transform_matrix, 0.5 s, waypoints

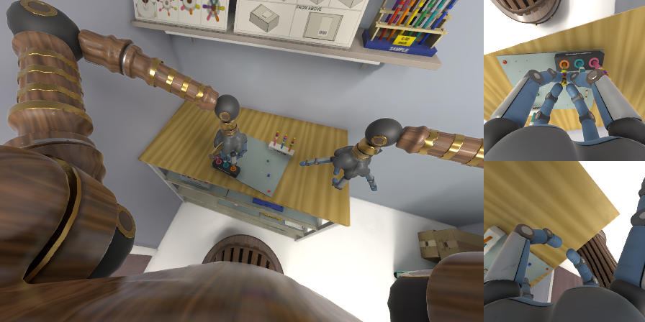R 494 -321 990, 0 0 -100, -98 22 0, 18, tips 0 -19 163, 146 0 157, 0 19 163, -146 0 158. L 505 137 997, 1 -1 -100, -39 92 -1, 16, tips 0 18 179, 18 0 179, 0 -18 179, -18 0 178. Base. Camera 105 12 1618, 53 11 -84, 19 -98 0
right matrix: -0.216 -0.976 -0.001 0.494 -0.976 0.216 0.005 -0.321 -0.004 0.002 -1.000 0.990; gripper: 0.018; thumb: 0.000 -0.019 0.163; index: 0.146 0.000 0.157; middle: 0.000 0.019 0.163; ring: -0.146 0.000 0.158
left matrix: -0.920 -0.392 0.006 0.505 -0.392 0.920 -0.006 0.137 -0.003 -0.008 -1.000 0.997; gripper: 0.016; thumb: 0.000 0.018 0.179; index: 0.018 0.000 0.179; middle: 0.000 -0.018 0.179; ring: -0.018 0.000 0.178
base: 0.000 0.000 0.000

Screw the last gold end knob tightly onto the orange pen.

right matrix: -0.215 -0.977 -0.002 0.494 -0.977 0.215 0.003 -0.321 -0.002 0.002 -1.000 0.990; ring: -0.145 0.000 0.158
left matrix: -0.237 -0.971 0.007 0.505 -0.971 0.237 -0.004 0.137 0.002 -0.008 -1.000 0.997; ring: -0.018 0.000 0.179
